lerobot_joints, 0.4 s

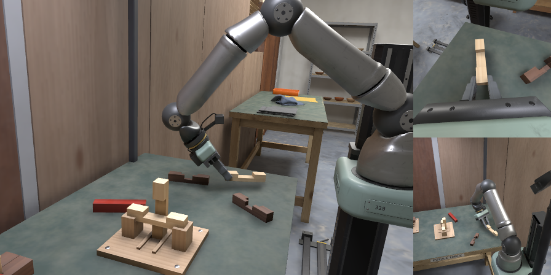R joints 77 49 -3 94 -9 77 -12, 76 -414 887, -31 59 -74, 89 46 0, 23. Torso joints 550. Base. Camera 920 -218 1227, -92 -29 -26, -31 95 6
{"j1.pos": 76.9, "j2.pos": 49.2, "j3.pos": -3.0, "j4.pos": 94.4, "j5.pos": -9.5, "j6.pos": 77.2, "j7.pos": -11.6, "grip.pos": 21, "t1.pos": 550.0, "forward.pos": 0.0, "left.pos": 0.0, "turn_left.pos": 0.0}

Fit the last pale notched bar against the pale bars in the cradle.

{"j1.pos": 74.6, "j2.pos": 37.8, "j3.pos": 2.9, "j4.pos": 97.0, "j5.pos": -11.6, "j6.pos": 66.9, "j7.pos": -16.8, "grip.pos": 0, "t1.pos": 549.8, "forward.pos": -0.2, "left.pos": 0.0, "turn_left.pos": 0.0}
